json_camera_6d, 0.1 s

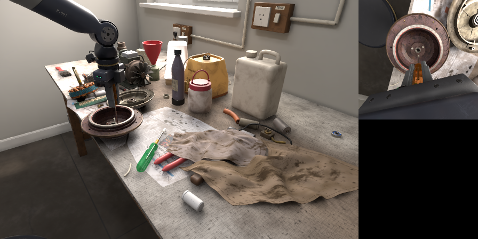R -221 -60 787, 0 87 49, 29 -47 83, 19. Base. Camera 461, 0 -87 -49
{"arm": {"position": [-0.221, -0.060, 0.787], "rotation": [-0.958, -0.139, 0.250, 0.286, -0.473, 0.833], "gripper": 0.019}, "base": [0.000, 0.000, 0.000]}

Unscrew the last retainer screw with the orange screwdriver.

{"arm": {"position": [-0.221, -0.061, 0.788], "rotation": [-0.693, -0.354, 0.628, 0.721, -0.342, 0.603], "gripper": 0.000}, "base": [0.000, 0.000, 0.000]}
